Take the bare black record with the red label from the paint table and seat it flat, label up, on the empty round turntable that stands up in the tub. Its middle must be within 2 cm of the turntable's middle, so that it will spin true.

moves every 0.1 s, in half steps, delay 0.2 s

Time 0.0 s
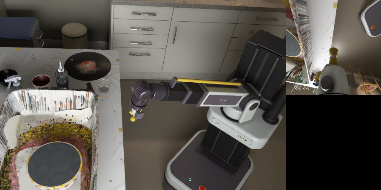C544 R517752470486599506589510544040e545712477

hold
R497500510499502502500
R489502527498506503500
R478504549494510508500
R472506567492512514500
R465506585488514521500
R460506601486518527500
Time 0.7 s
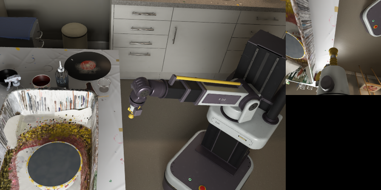C544 R513752478482598503591516538040e544713485

R455508610486520530500
R454508612487520533500
R454508612488520537500
R453508613491520537500
R453508613494520533500
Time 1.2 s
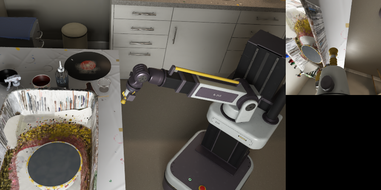C544 R504754501461592497589539523040e546717505

R453508613495518529500
R453508616498520522500
R453508616500520513500
R452508615501520506500
R453508613500518503500
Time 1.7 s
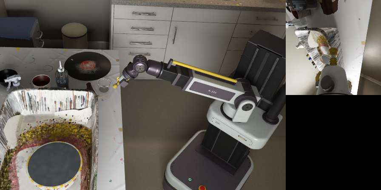C544 R492756529440580501580560506040e546724527

R453508613500518503500
R453508613500518503500
R453508613500518503500
R453508613502516501500
R452510615502516501500
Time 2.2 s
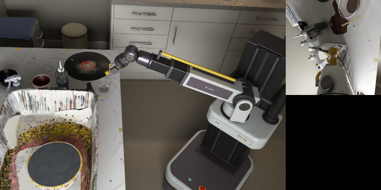C544 R480758560439578511578562493040e533726550

R454512615502516501500
R454516615500516503500
R453516613502514504500
R451520612498512496500
R454524612495512483500
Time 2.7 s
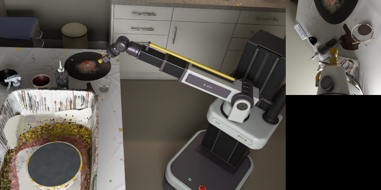C544 R468762588439577519575564484040e521729571

R455528610491512473500
R458528600488512467500
R462532592486510463500
R464536587484508462500
R466542581484508462500
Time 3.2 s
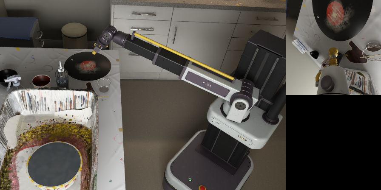C544 R458767611456588518584548473040e505729590

R467548576482508462500
R471558569483506463500
R474568561483506466500
R482572545487504472500
R490564528491502480500
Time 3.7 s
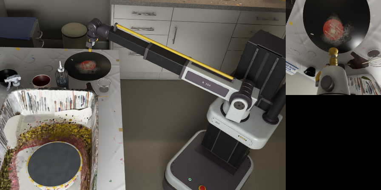C544 R450781631489599505592513463040e477736617

R496548512493500487500
R499530504
R499516502498500496500
R500508500
hold
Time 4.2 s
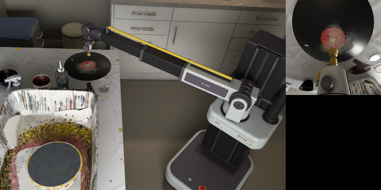C544 R448792635500600500592500462040e471745624

hold
R500504497
R497520498
R495540496
R495558496
R494570495500500500460
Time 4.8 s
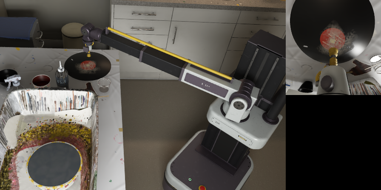C544 R448794635500600500592500462040e470747624

R495570496
R495558496
R498542499
R498530499
R500516500
